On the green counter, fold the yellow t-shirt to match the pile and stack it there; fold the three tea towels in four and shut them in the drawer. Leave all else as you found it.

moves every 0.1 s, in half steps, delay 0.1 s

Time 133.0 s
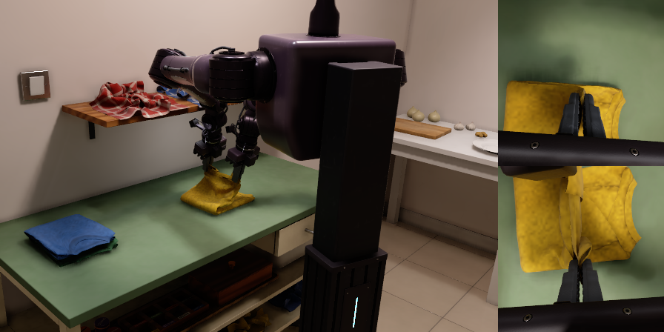C520 R496655651480595523568496573004e580573653 L469655676487592536569483570005e450554592

hold
hold
hold
R504502502 L504502502
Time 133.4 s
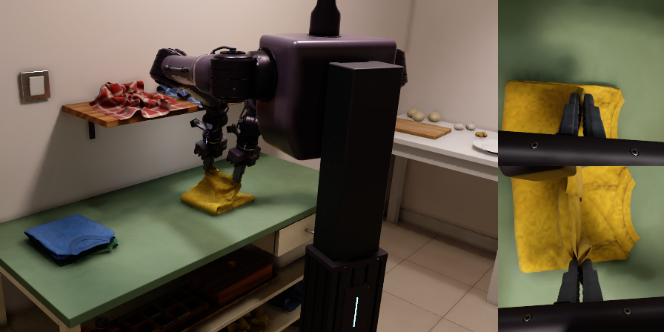C520 R496655651480595523568496573004e580573653 L470655676487592536569483570005e450554592

R506506506497500499500 L508506504
R511512509496500501500 L513512508
R514514515 L513516513499500498500
R517518515497500502500 L515518516
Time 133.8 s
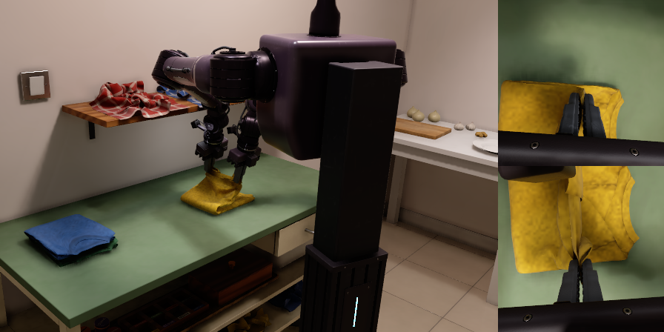C520 R497657653480596522568497573004e582573653 L471657678487593536569483570005e452555594

R518520517 L517518518
R515520516497500499500 L514520515
R513520516497500499500 L513520513500500500500
R509522511497498499500 L511520509497500499500
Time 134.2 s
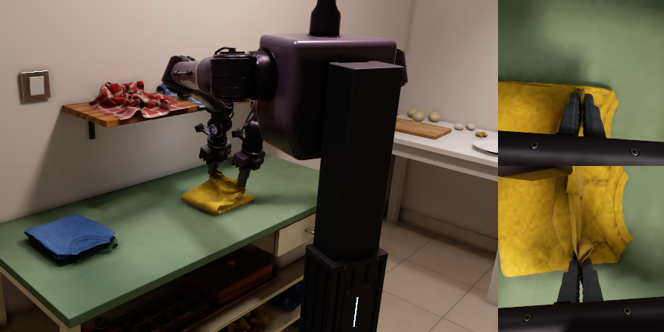C520 R501661657480596520568499573004e586574654 L474662682488593535569483570005e458560597

R508522509496498501500 L508520509
R508522509 L507522507497500499500
R508522509497500499500 L505522508497500499500
R508524509497500499500 L507524507497500499500
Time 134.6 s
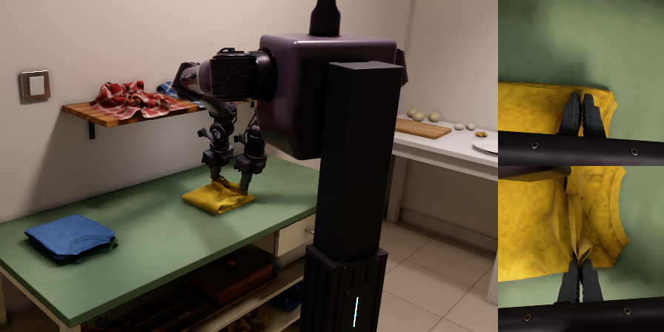C520 R502667659480596517568501574004e587576653 L476667685488594533569484571005e465564599

R504524507497500499500 L506524506
R504522507497500499500 L505520504497500499500
R503516505497500499500 L502516503497500499500
R502512503497500499500 L503510501497500499500
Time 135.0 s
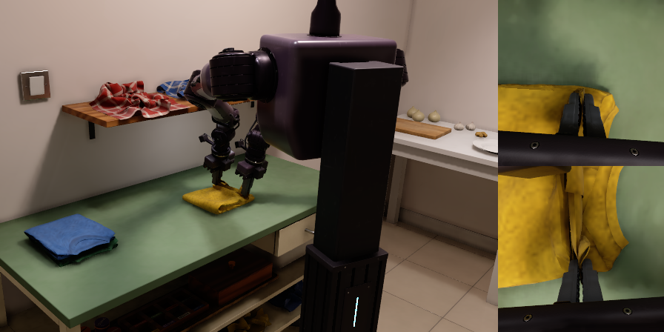C520 R504672662481597515568502574004e587578652 L477672687489595531569485571005e473569601

R502508499497500499500 L503506498
R501502497
hold
hold
